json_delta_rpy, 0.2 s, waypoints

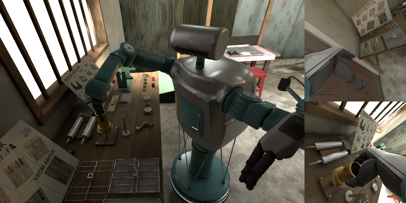R 584 -159 155, 0 -1 -100, -9 -100 1, 57, tips 14 11 124, 21 83 126, 4 82 125. L 328 440 306, 0 0 -100, -100 0 0, 96, tips 15 12 123, 21 -106 124, 4 -106 125. Base. Camera 631 523 642, -36 -74 -56, -88 47 -6

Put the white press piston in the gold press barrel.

{"right": {"position": {"x": -5.9, "y": 2.2, "z": 24.7}, "rotation": {"roll": 0.0, "pitch": 0.0, "yaw": 7.8}, "thumb": {"thumb_x": 0.7, "thumb_y": 0.2, "thumb_z": 0.0}, "index": {"index_x": -0.2, "index_y": -0.1, "index_z": 0.0}, "middle": {"middle_x": 0.5, "middle_y": 0.3, "middle_z": 0.0}}, "left": {"position": {"x": -0.3, "y": 0.0, "z": 0.1}}, "base": {"forward": -0.1, "left": -0.1, "turn_left": 0.0}}
